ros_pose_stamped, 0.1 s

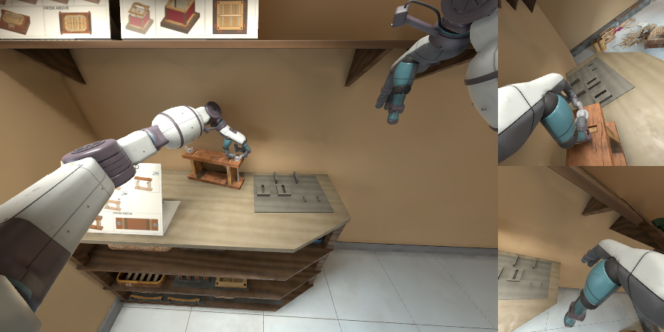R 738 -228 503, 0 0 -100, 99 -17 0, 119, tips 21 -14 152, 30 130 154, 6 130 155. L 875 269 181, 0 -1 -100, -23 97 -1, 12, tips 27 -36 133, 25 -84 135, 9 -54 86. Camera 190 23 641, 79 21 -58, 26 -97 0
right_pose: {position: {x: 0.7379, y: -0.2282, z: 0.5029}, orientation: {x: -0.766, y: -0.643, z: -0.002, w: 0.001}}
right_gripper: {position: 0.1190}
right_thumb: {thumb_x: 0.0213, thumb_y: -0.0136, thumb_z: 0.1519}
right_index: {index_x: 0.0299, index_y: 0.1296, index_z: 0.1536}
right_middle: {middle_x: 0.0058, middle_y: 0.1303, middle_z: 0.1545}
left_pose: {position: {x: 0.8750, y: 0.2691, z: 0.1807}, orientation: {x: -0.115, y: 0.993, z: -0.005, w: 0.001}}
left_gripper: {position: 0.0124}
left_thumb: {thumb_x: 0.0266, thumb_y: -0.0360, thumb_z: 0.1326}
left_index: {index_x: 0.0255, index_y: -0.0835, index_z: 0.1352}
left_middle: {middle_x: 0.0090, middle_y: -0.0541, middle_z: 0.0857}

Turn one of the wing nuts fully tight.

right_pose: {position: {x: 0.7377, y: -0.2283, z: 0.5030}, orientation: {x: -0.765, y: -0.643, z: -0.002, w: 0.001}}
right_thumb: {thumb_x: 0.0212, thumb_y: -0.0135, thumb_z: 0.1519}
left_pose: {position: {x: 0.8743, y: 0.2692, z: 0.1807}, orientation: {x: -0.071, y: 0.997, z: -0.003, w: 0.001}}
left_gripper: {position: 0.0002}
left_thumb: {thumb_x: 0.0242, thumb_y: -0.0390, thumb_z: 0.1316}
left_index: {index_x: 0.0264, index_y: -0.0783, index_z: 0.1331}
left_middle: {middle_x: 0.0090, middle_y: -0.0542, middle_z: 0.0823}
